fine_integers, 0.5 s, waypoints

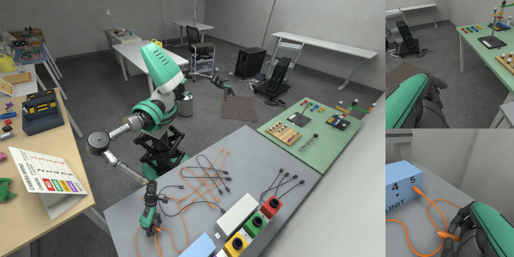R 354 -644 830, 40 -6 -91, -16 -99 -1, 0, tips 18 35 106, 19 55 108, 7 45 62, -10 43 56, -22 42 51. L 442 470 992, 45 -21 -87, -44 -90 -1, 72, tips 15 12 123, 15 -106 124, 6 -43 75, -10 -40 66, -21 -39 60. Base. Camera 595 -815 1748, -27 69 -68, 92 38 2
35397,-64407,83029,30346,-2524,6496,17,1770,3512,10600,1890,5544,10787,661,4515,6239,-1048,4278,5588,-2194,4190,5111,44164,47021,99203,28598,-6649,7566,7164,1548,1222,12299,1505,-10571,12366,575,-4314,7491,-989,-3982,6564,-2135,-3884,5984,0,0,0

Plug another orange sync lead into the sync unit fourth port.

42448,-67568,81733,28293,-8818,5833,47,1854,4010,10398,1981,5047,10493,663,4518,6233,-1070,4312,5567,-2129,4108,5131,44168,47011,99201,28597,-6649,7566,7132,1543,1229,12296,1481,-10541,12348,584,-4334,7530,-987,-3980,6638,-2105,-3874,6032,0,-3,0
